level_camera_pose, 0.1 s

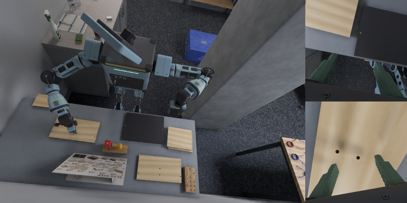R -458 1247 382, 1 100 1, -43 0 90, 70. L 315 978 460, 0 100 -9, -100 1 10, 70. Base. Camera 2058, 13 87 48, 99 -15 0
R386812345501600501457500590070 L579745365500600491400501510070 B500500500

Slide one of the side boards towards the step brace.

R386815346
